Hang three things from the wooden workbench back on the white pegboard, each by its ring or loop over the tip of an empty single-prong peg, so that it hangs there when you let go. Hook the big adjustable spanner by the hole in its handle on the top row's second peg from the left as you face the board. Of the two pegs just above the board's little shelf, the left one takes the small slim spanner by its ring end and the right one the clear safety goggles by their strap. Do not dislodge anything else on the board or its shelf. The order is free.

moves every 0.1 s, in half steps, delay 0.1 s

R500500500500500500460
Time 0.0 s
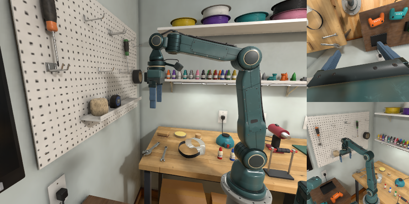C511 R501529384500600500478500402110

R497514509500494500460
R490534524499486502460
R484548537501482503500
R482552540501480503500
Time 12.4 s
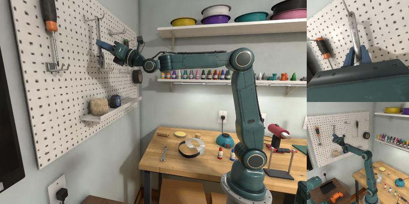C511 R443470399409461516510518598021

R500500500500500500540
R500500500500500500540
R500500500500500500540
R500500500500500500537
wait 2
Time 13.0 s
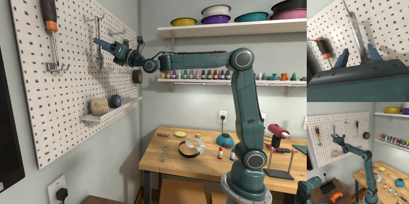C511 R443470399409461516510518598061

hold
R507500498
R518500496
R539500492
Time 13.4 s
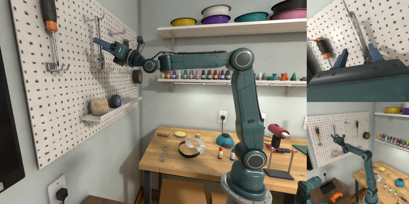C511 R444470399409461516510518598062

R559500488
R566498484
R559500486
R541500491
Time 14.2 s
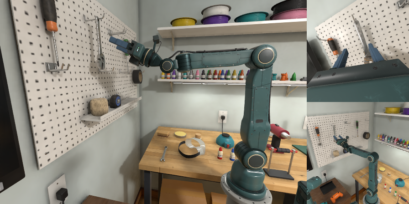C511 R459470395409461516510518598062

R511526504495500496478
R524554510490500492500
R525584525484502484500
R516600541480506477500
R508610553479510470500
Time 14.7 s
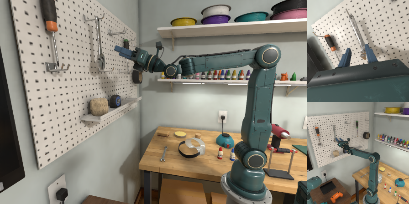C511 R463482399407470520512524596040

R504608558479512470500
R503606560479514468500
R506604563479514468500
R509600562479516468500
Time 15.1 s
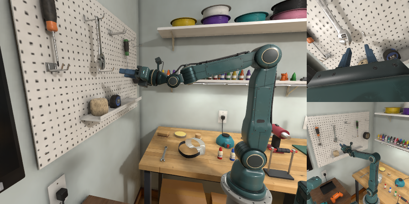C511 R464504410405494531527534590040

R512598559479516470500
R517596556479516470500
R521598558477518469500
R524594554476518471500
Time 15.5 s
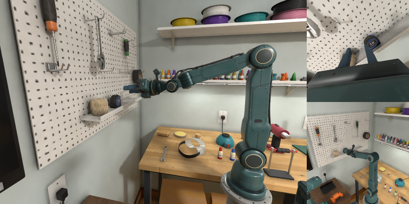C511 R467524423410519540544540580040

R525592551478518472500
R530588548478520472500
R533588547477520473500
R536584544477520473500
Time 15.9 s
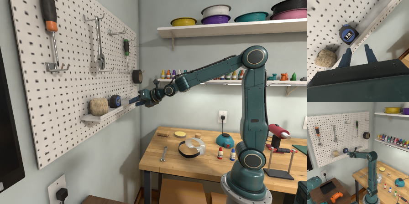C511 R473542433422543546562541566040

R539584542477522473500
R542580539477522475500
R544580534477522475500
R546578532477524475500
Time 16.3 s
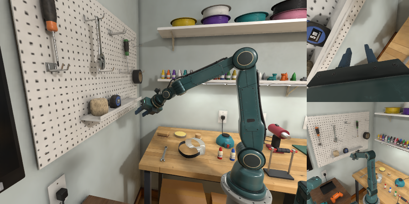C511 R481559441438563547578539549040

R546576528479524476500
R548574527479524476500
R549572525478524478500
R551574523478526478500
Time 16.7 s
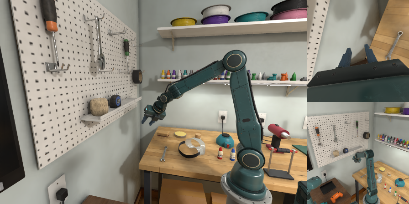C511 R490575447458579545590531530040

R552572520478528478500
R554572516480528478500
R554572516480526478500
R554578514480528477500
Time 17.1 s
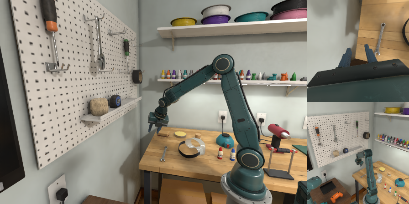C511 R501590451479590538598520508040

R552580513480528478500
R552590513482528479500
R548592514485526482500
R534582511491520489500
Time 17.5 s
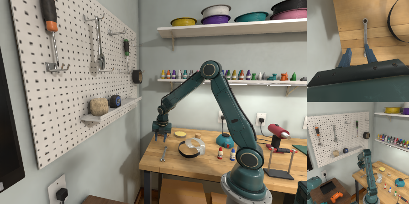C511 R512607454499596527599504487040

R522566510496512494500
R511540506
R505520504498502499500
R501506503
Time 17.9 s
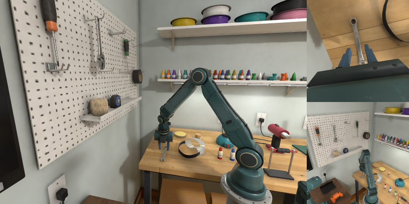C511 R516618455505597524598500479040

R500504500
hold
hold
hold
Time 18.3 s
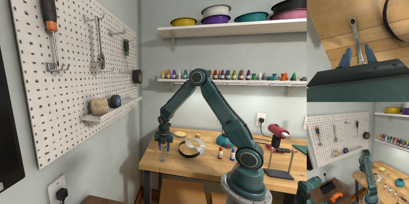C511 R516619455505597523598500479040

R499510504500502500500
R500522506500504500500
R500530506
R501528503
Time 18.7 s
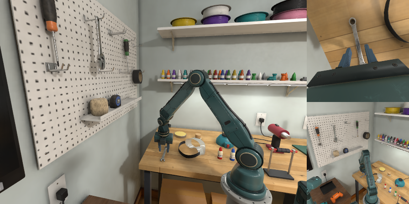C511 R516623456506597523597500477040

R499522502
R500514500
hold
hold
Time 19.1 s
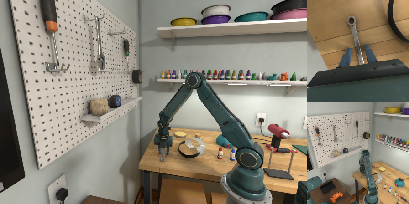C511 R516626456506597523597500477040

R500500500502502501460
hold
R500500500500500500500
hold
hold
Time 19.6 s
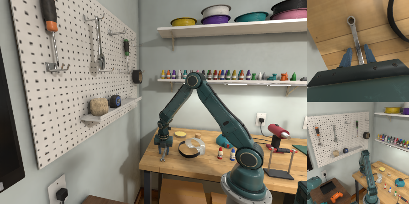C511 R516626456506597524597500476015

hold
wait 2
R497472501499500502500
R493442502500498506500
R484414503500494513500
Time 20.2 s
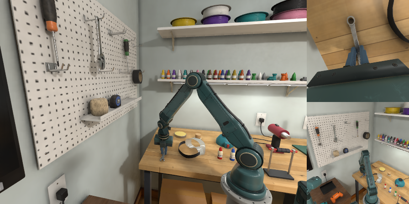C511 R516622457505597524597501477012

R480400502499488515500
R477390501501484517500
R473388497504480518500
R466390493506476519500
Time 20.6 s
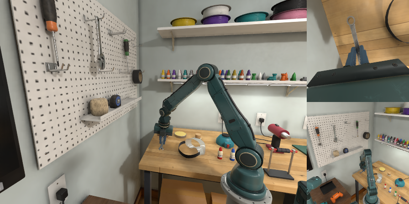C511 R511602457492597524598512485012

R462394487509474518500
R458398482513472517500
R453402478516468516500
R448410472516468514500
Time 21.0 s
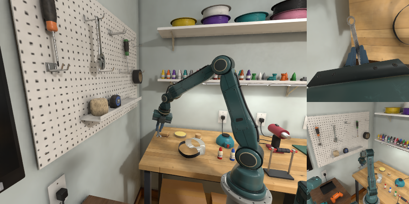C511 R504581454476593528597524505012

R450416466517468512500
R450420460520468511500
R453424457520468511500
R457426452521468513500
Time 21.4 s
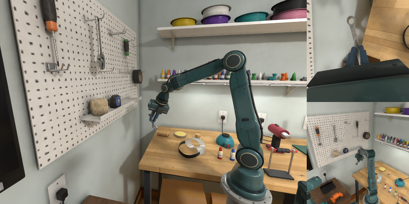C511 R493564447461586532591529530012

R460428449521468513500
R466428444521468511500
R470428439520468511500
R477430437519470513500
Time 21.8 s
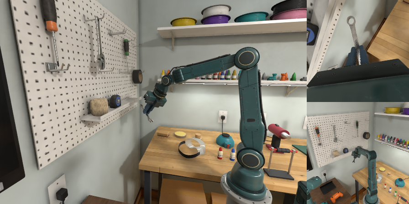C511 R486549436447578534579530554012

R480432434521470513500
R484432434523470514500
R486428434523470514500
R484422435523470514500
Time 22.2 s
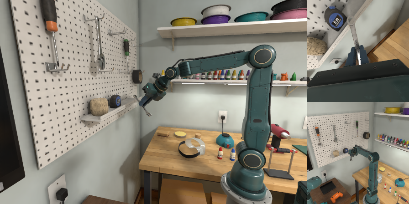C511 R482535423433567533563526573012

R479418438521472513500
R465412446519476513500
R455412458515480511500
R451426477512486508500
